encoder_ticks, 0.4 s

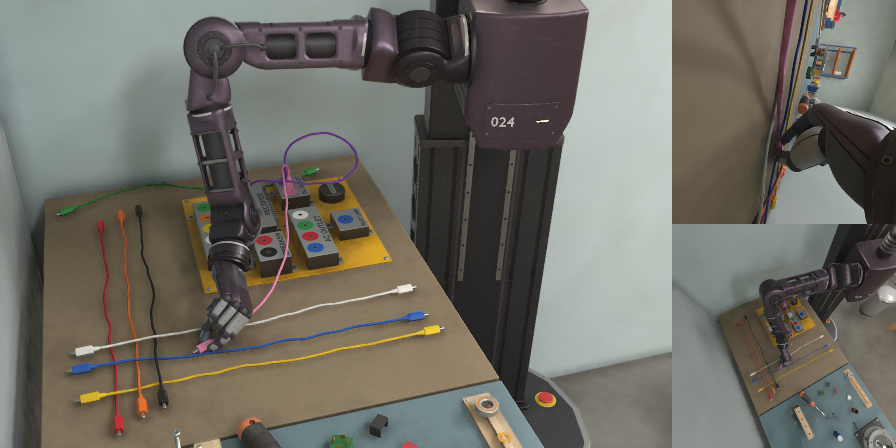R joints 153 80 135 107 -67 -47 100, 344 -485 6, 54 -59 -60, 75 66 2, 0, tips 10 32 104, 13 50 106, 6 37 58, -8 34 52, -18 33 46. Torso joints 642. Base. Camera 1294 -310 829, -84 1 -55, 2 100 -1
3793,2957,3587,3270,1284,1511,3180,0,10,32,104,13,50,106,6,37,58,-8,34,52,-18,33,46,642,0,0,2048

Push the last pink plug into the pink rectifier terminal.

3792,2955,3587,3267,1289,1525,3181,0,16,58,92,19,20,91,6,37,54,-8,34,49,-18,34,43,641,0,0,2048
